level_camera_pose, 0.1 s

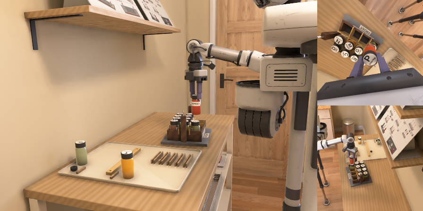R 166 199 1230, 0 100 -1, 50 -1 -86, 38. Base. Camera 422, -1 19 98, 100 4 0
R542550557500600499550499414038 B500500500

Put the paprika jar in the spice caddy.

R543553564500600500550499414028
